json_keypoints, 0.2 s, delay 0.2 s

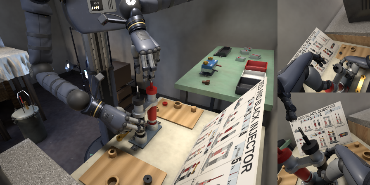R 462 -41 105, -3 82 -58, 100 4 0, 31, tips 16 24 124, 24 69 126, 6 70 125, -10 42 57, -22 41 51. L 447 -3 274, -1 0 -100, -100 7 1, 53, tips 15 -13 125, 24 -81 126, 6 -80 126, -10 -40 66, -22 -39 60. Base. Camera 883 -253 475, -78 41 -47, 49 87 -6
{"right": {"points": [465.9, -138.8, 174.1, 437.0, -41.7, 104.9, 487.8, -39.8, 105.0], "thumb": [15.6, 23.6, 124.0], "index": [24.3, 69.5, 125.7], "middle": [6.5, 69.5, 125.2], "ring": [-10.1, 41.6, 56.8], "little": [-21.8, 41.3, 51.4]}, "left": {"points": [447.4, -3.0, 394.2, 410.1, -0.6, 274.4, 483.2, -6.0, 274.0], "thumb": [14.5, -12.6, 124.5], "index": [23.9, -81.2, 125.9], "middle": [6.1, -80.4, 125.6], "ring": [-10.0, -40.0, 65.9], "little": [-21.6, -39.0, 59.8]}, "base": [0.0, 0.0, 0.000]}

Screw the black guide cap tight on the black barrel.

{"right": {"points": [465.3, -138.3, 171.3, 443.6, -41.1, 102.0, 479.0, -39.7, 102.0], "thumb": [18.5, 57.8, 111.0], "index": [21.3, 50.5, 119.7], "middle": [6.0, 51.4, 118.0], "ring": [-9.9, 42.9, 55.4], "little": [-21.7, 42.1, 50.6]}, "left": {"points": [459.9, -31.0, 373.8, 425.1, -44.7, 254.1, 493.2, -17.7, 253.6], "thumb": [14.6, -12.5, 124.6], "index": [23.9, -81.4, 125.9], "middle": [6.1, -80.2, 125.5], "ring": [-10.0, -39.9, 65.6], "little": [-20.8, -38.9, 59.0]}}
